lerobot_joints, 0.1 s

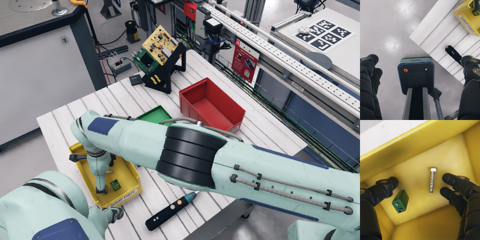R joints -9 73 -51 61 24 61 24, 766 -349 784, 11 3 -99, 29 -96 0, 83, tips 0 -53 177, 15 52 178, -15 53 178. L joints -39 52 -12 74 -30 77 103, 609 -81 1011, 0 0 -100, 0 -100 0, 152, tips 0 92 177, 15 -91 178, -15 -91 178. Torso joints 519. Camera 425 -17 1592, 12 -61 -79, -98 -18 -2
{"right_j1.pos": -9.5, "right_j2.pos": 72.8, "right_j3.pos": -51.4, "right_j4.pos": 60.7, "right_j5.pos": 24.4, "right_j6.pos": 61.0, "right_j7.pos": 24.3, "right_grip.pos": 54, "right_thumb_x.pos": 0.0, "right_thumb_y.pos": -53.0, "right_thumb_z.pos": 176.7, "right_index_x.pos": 15.2, "right_index_y.pos": 52.3, "right_index_z.pos": 177.8, "right_middle_x.pos": -15.2, "right_middle_y.pos": 52.8, "right_middle_z.pos": 178.1, "left_j1.pos": -38.8, "left_j2.pos": 51.6, "left_j3.pos": -12.0, "left_j4.pos": 74.5, "left_j5.pos": -30.3, "left_j6.pos": 76.9, "left_j7.pos": 103.2, "left_grip.pos": 100, "left_thumb_x.pos": 0.0, "left_thumb_y.pos": 92.1, "left_thumb_z.pos": 176.6, "left_index_x.pos": 15.2, "left_index_y.pos": -90.6, "left_index_z.pos": 178.0, "left_middle_x.pos": -15.2, "left_middle_y.pos": -90.6, "left_middle_z.pos": 178.0, "t1.pos": 518.9}

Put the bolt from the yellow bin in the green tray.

{"right_j1.pos": -7.5, "right_j2.pos": 73.1, "right_j3.pos": -52.0, "right_j4.pos": 58.2, "right_j5.pos": 24.3, "right_j6.pos": 62.8, "right_j7.pos": 26.0, "right_grip.pos": 42, "right_thumb_x.pos": 0.0, "right_thumb_y.pos": -44.0, "right_thumb_z.pos": 169.7, "right_index_x.pos": 15.2, "right_index_y.pos": 40.3, "right_index_z.pos": 168.8, "right_middle_x.pos": -15.2, "right_middle_y.pos": 40.8, "right_middle_z.pos": 170.1, "left_j1.pos": -38.8, "left_j2.pos": 51.6, "left_j3.pos": -12.0, "left_j4.pos": 74.5, "left_j5.pos": -30.3, "left_j6.pos": 76.9, "left_j7.pos": 103.2, "left_grip.pos": 100, "left_thumb_x.pos": 0.0, "left_thumb_y.pos": 92.1, "left_thumb_z.pos": 176.5, "left_index_x.pos": 15.2, "left_index_y.pos": -90.6, "left_index_z.pos": 178.0, "left_middle_x.pos": -15.2, "left_middle_y.pos": -90.6, "left_middle_z.pos": 178.0, "t1.pos": 518.9}
